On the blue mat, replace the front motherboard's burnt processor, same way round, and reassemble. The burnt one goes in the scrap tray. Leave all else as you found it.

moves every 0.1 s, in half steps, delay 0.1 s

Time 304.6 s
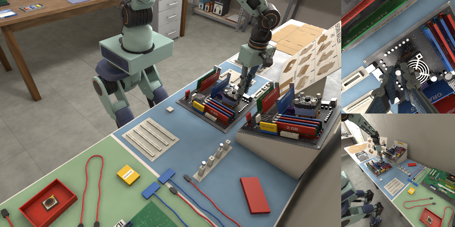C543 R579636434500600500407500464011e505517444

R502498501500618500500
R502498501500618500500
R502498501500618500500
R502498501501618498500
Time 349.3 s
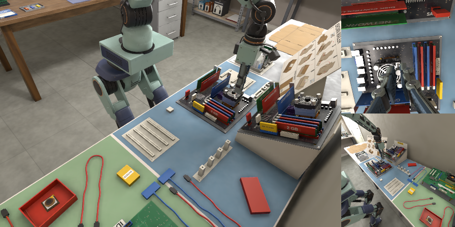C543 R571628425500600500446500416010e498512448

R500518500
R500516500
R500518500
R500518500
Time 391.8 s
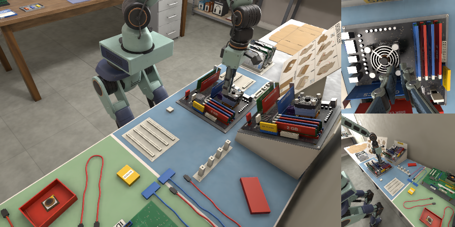C543 R562636433500600500440500420010e525516496

hold
hold
R499500502500486500510
R499498502500466500508
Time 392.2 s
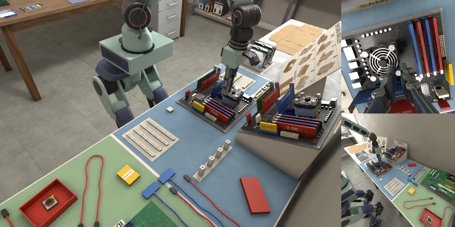C543 R562636433500600500434500425010e526517497

R499496502500432500500
R500494500500402500500
R501490498500388500500
R500488500498386499500
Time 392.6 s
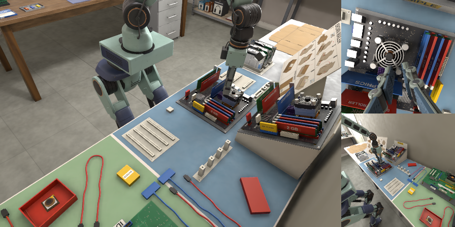C543 R562635433500600500486500401018e522514493

R500486500498386499500
R501484498500386500500
R506484499500386500500
R510486500500386500500
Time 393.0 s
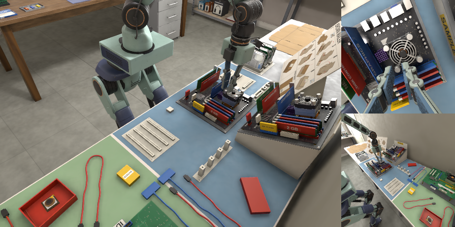C543 R562632433500600500567500425018e516509486

R514490501500386500500
R517492501500386500500
R517494501498386499500e497500485
R519496502498386499500
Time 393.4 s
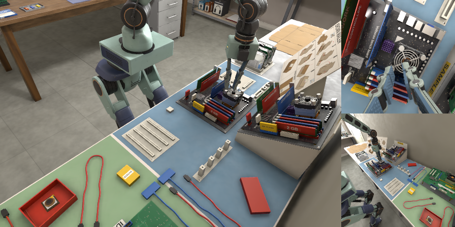C543 R565630433500600500600500503018e512508481

R520498503500386500500
R522498501500386500500
R523500500500384500500
R522500501498386499500
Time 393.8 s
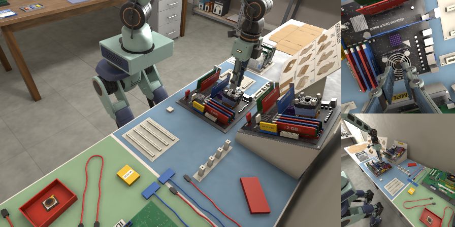C543 R570629433500600500562500578018e512508477

R520502500498388499500
R519502502500384500500
R519502502500386500500
R519504502498384499500
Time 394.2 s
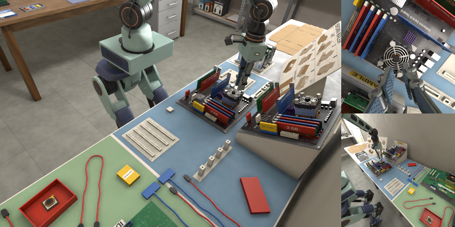C543 R574630434500600500481500598018e512509471

R517506501498384499500
R517510501500386500500
R512512501500386500500
R507514500498384499500
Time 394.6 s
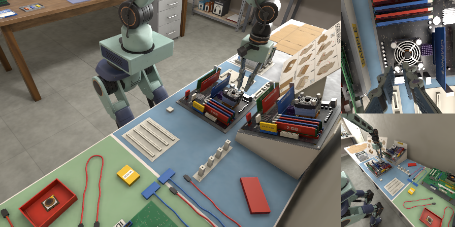C543 R578631434500600500413500549018e512511466

R503516500498384499500e499508479
R501516498499384502500
R500514500499386502500
R500510500500390500500
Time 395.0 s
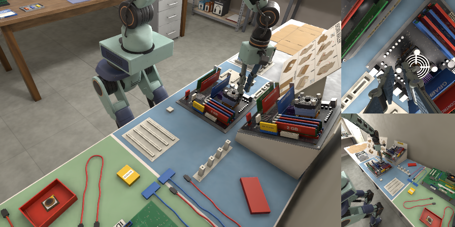C543 R579635434499600500407499464018e512513460

R500506500500400500500
R500502500500414500500
R500500500500450500500
R498500499500484500500
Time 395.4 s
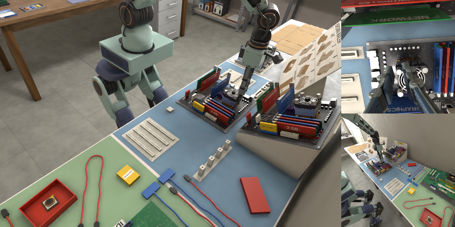C543 R579636434500600500451500413018e510514454

hold
hold
R500500500501516498482
R500500500501536498500
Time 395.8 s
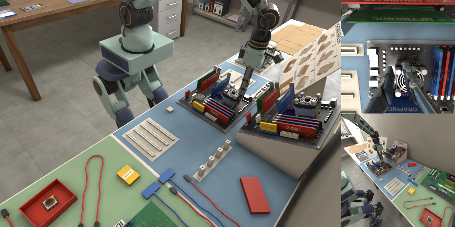C543 R579636434500600500453500412018e510514454

R500500500500570500500
R502500501500600500500
R502500501500614500500
R502500501500616500500
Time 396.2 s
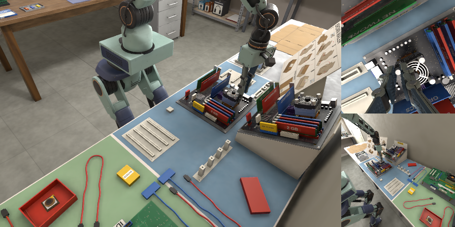C543 R578636434500600500411500454010e511514457

R502500501501618498500
R502500501501620498500
R502500501501618498500
R502500501501618498500
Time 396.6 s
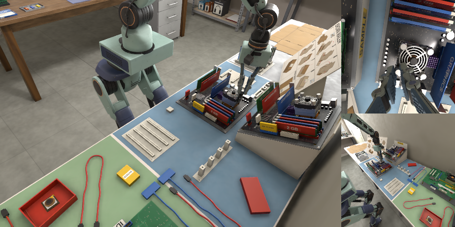C543 R578636434500600500408500540010e514513462

R503500500501618498500
R503500500501618498500
R504500501501616498500
R504500501501618498500
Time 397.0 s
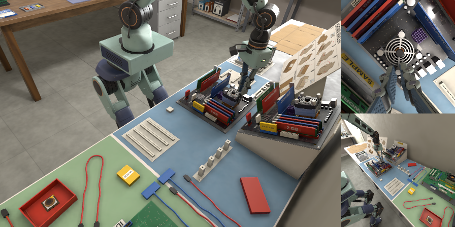C543 R578636434500600500473500596010e516513468

R503500500503620500500e518504532
R503500500503618500500
R503500500500616500500
R503500500500616500500
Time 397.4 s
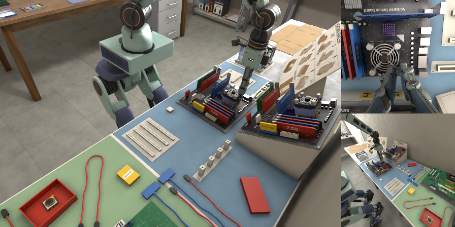C543 R578636434500600500559500581010e520513474

R503500500500616500500
R503500500500616500500
R503500500501618498500
R503500500501620498500
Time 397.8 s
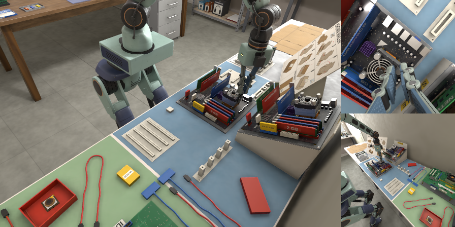C543 R578636434500600500600500505010e523515480

R501500498502618501500e522514534
R501500498502616501500
R501500498500616500500
R501500498500618500500
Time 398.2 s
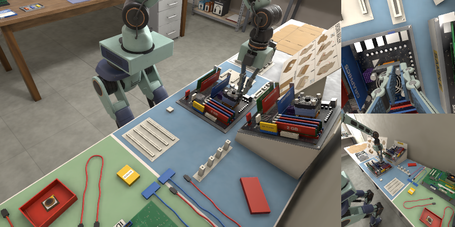C543 R578636434500600500566500425010e527518487

R501500498502616501500
R500500500502616501500
R500502500502606501500e524524534
R500502500500588500500
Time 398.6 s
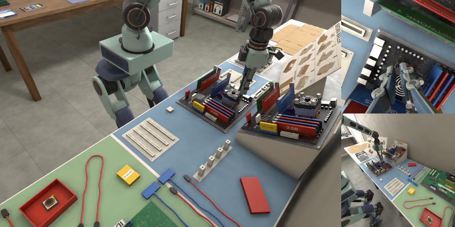C543 R578636433500600500486500401010e531521493

R500502500500552500500
R500502500500518500500
hold
hold
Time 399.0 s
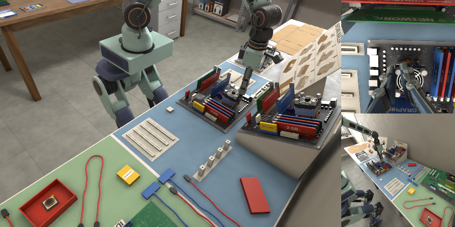C543 R578635433501600500455500411010e534524498

R500502500502522501500
R500502500502540501500
R502502501500530500500
hold
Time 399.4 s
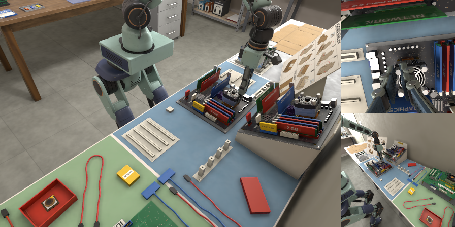C543 R578635433500600500441500420010e535525498

hold
R500502500500486500510
R500502500500466500508
R500500500500432500500
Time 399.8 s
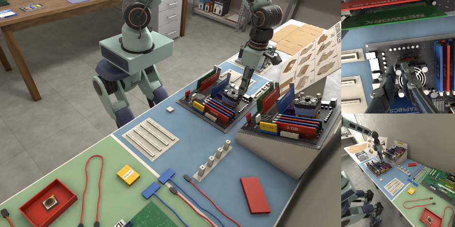C543 R579636433500600500445500416018e535525499

R500498500500402500500
R500498500498390499500
R500500500498384499500
R500500500500386500500
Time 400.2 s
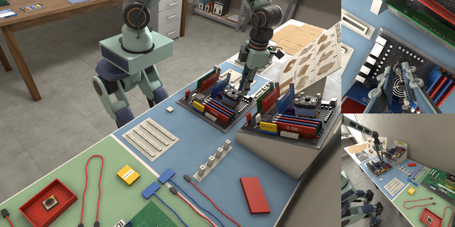C543 R578636433500600500515500401018e531521493

R501498498500386500500
R500498500498384499500e482486474
R500500500498388499500
R499500502500398500500
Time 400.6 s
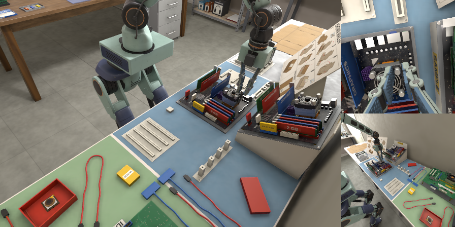C543 R579636433500600500585500447018e527517486

R500500500500416500482
R500498500500462500500
R500500500500512500500
R503500500500560500500
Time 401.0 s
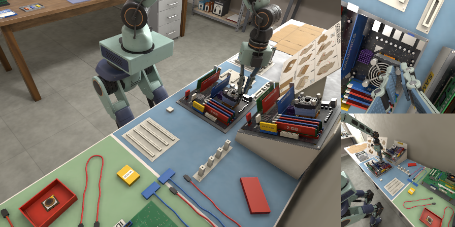C543 R578636434500600500599500489011e524515482

R503500500500592500500
R502500501500604500500
R503500500501604498500
R503500500501606498500e520518533
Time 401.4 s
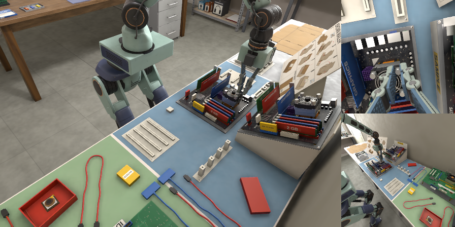C543 R578636434500600500573500431010e527517486

R501500498500610500500
R500500500499606502500
R500500500502604501500
R500500500502596501500
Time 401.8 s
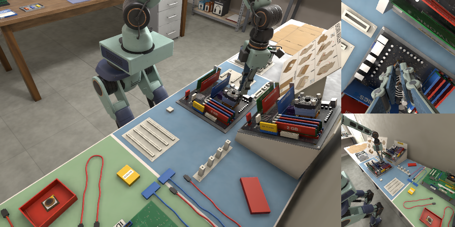C543 R579636433500600500501500400011e531521493

R500500500500580500500
R500500500500548500500
hold
hold
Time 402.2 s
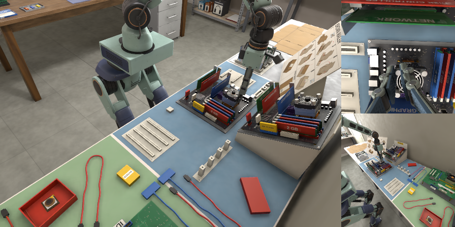C543 R579636433500600500455500411010e534524497

R499500502500522500500
R499500502500540500500
R499500502500528500500
R500500500500510500500
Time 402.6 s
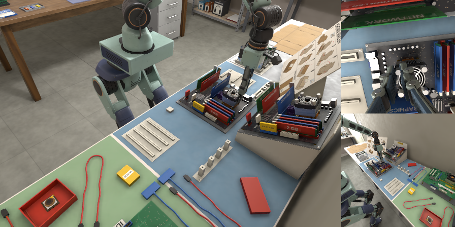C543 R578636433500600500440500420010e535525498

hold
hold
R500500500502500501510
R500500500502500501508
R500500500
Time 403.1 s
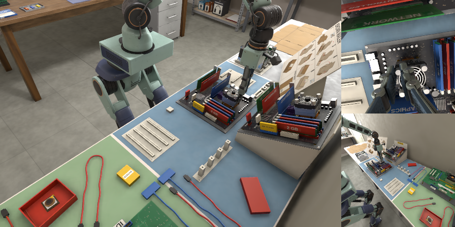C543 R578636433500600500439500421013e535525498

hold
R500490500
R500472500
R493448500498500499540
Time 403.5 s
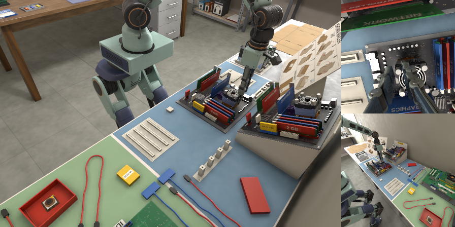C543 R578635433500600500439500421018e535525498

R480430500500500500540
R457424497500500500540e456460512
R435432493500500500540
R420444492500500500540
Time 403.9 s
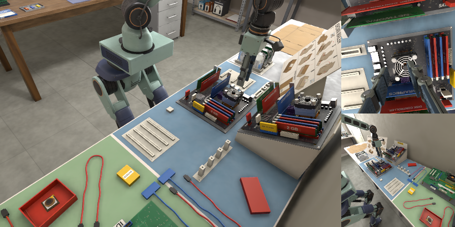C543 R574621433500600500439500421044e527518500

R418458492502500501532
R430470492
R451480495
R471490498
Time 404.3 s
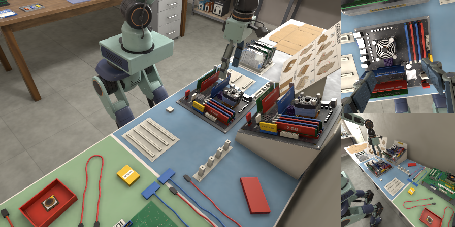C543 R557611431501600500439501421090e514508501

R488496499
hold
hold
hold
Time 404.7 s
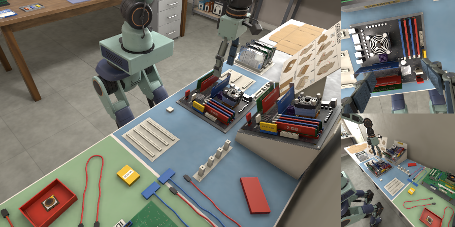C543 R554609431501600500439501421090e511507501

hold
hold
hold
hold
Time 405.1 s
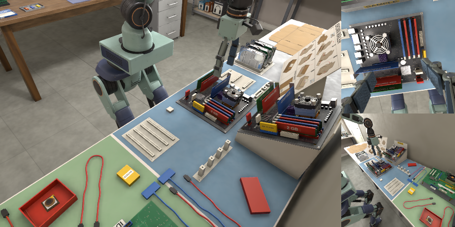C543 R554609431500600500439500421090e511507501

hold
hold
hold
hold
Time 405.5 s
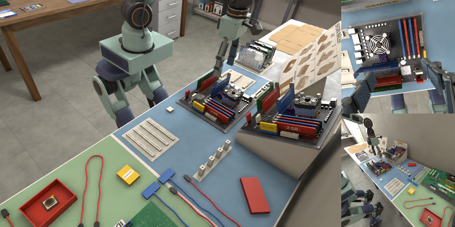C543 R554609431500600500439500421090e511507501

done
